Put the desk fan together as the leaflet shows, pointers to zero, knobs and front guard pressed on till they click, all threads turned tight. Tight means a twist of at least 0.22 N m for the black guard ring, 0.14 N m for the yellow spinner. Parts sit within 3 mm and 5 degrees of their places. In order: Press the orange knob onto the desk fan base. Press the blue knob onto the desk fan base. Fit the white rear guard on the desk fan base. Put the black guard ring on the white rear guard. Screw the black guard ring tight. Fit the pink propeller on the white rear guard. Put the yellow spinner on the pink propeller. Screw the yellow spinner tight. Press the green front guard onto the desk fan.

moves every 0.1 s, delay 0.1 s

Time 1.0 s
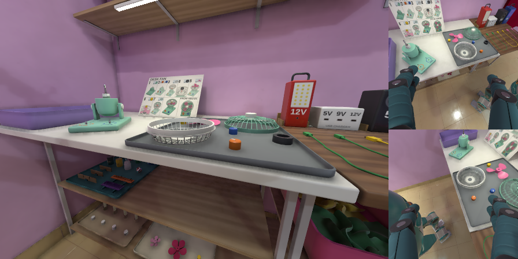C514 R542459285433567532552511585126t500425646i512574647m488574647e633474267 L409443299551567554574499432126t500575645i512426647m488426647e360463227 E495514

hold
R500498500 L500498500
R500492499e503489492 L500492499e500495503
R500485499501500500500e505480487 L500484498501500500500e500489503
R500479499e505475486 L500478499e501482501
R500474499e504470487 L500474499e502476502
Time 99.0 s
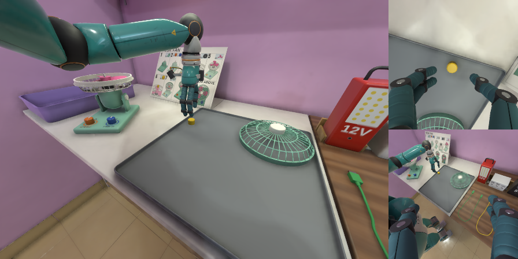C532 R565459227483567572598511513126t500425646i512574647m488574647e594462126 L494549363500600500529500596059t500539646i512463647m488462647e428499330 E546532

L499512500t500495500i500505500m500505500
L499514500t500495500i500505500m500505500
L499514499t500495500i500505500m500505500
L500514499t500495500i500505500m500505500
L500512500t500495500i500506500m500505500
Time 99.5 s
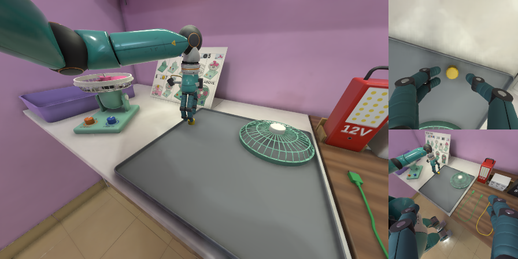C532 R565459227483567572598511513126t500425646i512574647m488574647e594462126 L494555363500600500529500596046t500532646i512469647m488469647e428501329 E546532

L500509500t500495500i500506500m500505500
L500506500t500495500i500506500m500505500
L500503500t500495500i500506500m500505500
L500501500t500495500i500506500m500505500
Lt500495500i500506500m500505500
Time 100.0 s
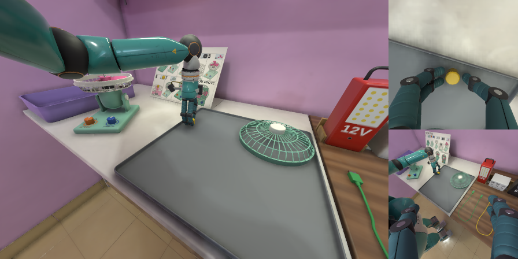C532 R565459227483567572598511513126t500425646i512574647m488574647e594462126 L494559363500600500529500596030t500524646i512478647m488476647e428503328 E546532

Lt500495500i500506500m500505500
L500497500t500495500i500506500m500505500
L500494500t500497500i500506500m500505500
L500490501t500497499i500503499m500502499
L500487500t500491497i500506497m500506498
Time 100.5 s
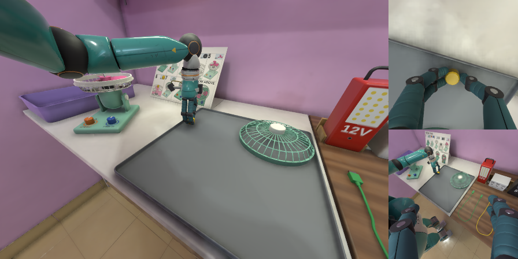C532 R565459227483567572598511513126t500425646i512574647m488574647e594462126 L494558363500600500529500596020t500520646i512484648m488481647e428502329 E546532

L500487500t500485494i500510495m500509496
L500489500t500484493i500511495m500511496
L500493500i500512496m500512496
hold
Li500512496
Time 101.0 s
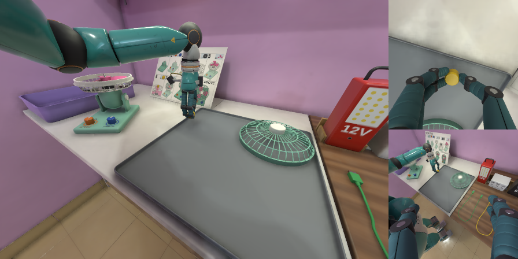C532 R565459227483567572598511513126t500425646i512574647m488574647e594462126 L494552363500600500529500596017t500517645i512484646m488482646e427500329 E546532

Lt500486495
hold
L497497500501497499500
L493492501502494497500
L484486503506486493500e472498494
